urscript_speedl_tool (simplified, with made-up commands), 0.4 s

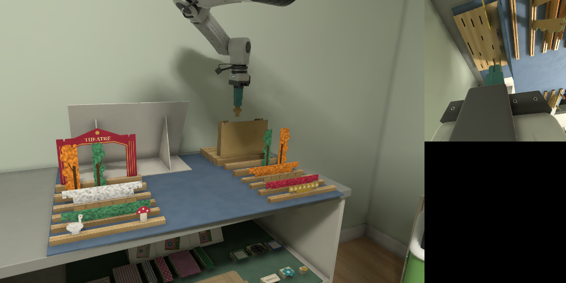R 112 172 1265, 0 100 0, 35 0 -94, 1. Base. Camera 427, 1 26 97, 100 -3 0

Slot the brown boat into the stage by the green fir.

speedl(in_tool([-0.007, -0.015, 0.248, 0.00, 0.00, -0.11]), a=5)
rq_move(255)
set_base([0.000, 0.000, 0.000])
